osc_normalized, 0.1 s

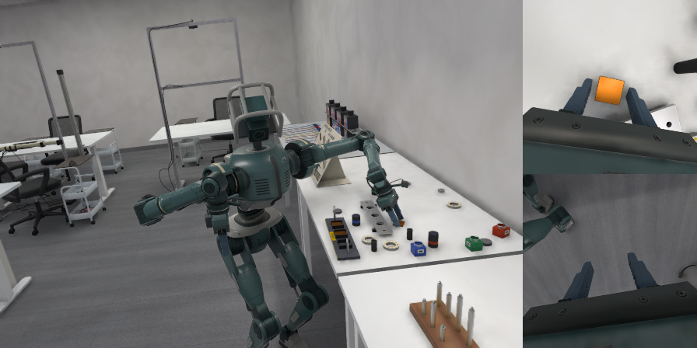R 378 -384 174, 1 1 -100, 89 -46 0, 56. L 461 363 18, 37 17 -91, 42 -91 0, 56. Base. Camera 1328 -829 747, -80 51 -32, 57 82 -11

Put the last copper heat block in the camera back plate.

[0.000, 0.000, 0.000, 0.000, 0.000, 0.000, -0.01, -0.002, -0.003, 0.025, -0.034, 0.086, -0.001, -0.02, 0.000, 0.000, 0.000]
